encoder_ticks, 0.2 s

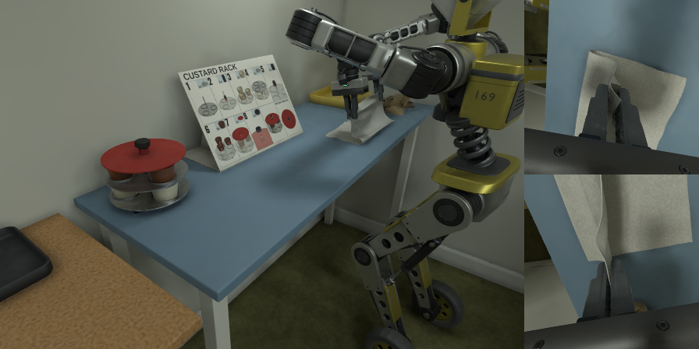R joints 114 41 -118 109 -66 82 -41, 372 -178 91, -23 -4 -97, 96 17 -23, 2. L joints 113 32 -113 119 -64 72 -3, 310 88 91, -22 -4 -97, 96 17 -22, 10. Torso joints 350. Base. Camera -343 1077 463, 66 -59 -46, -66 -75 0
3342,2517,707,3286,1301,2983,1582,2,3337,2413,758,3404,1322,2867,2015,10,350,0,0,2048

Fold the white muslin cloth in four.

3313,2486,707,3226,1313,2998,1549,0,3307,2413,754,3358,1333,2879,1968,5,350,0,0,2048
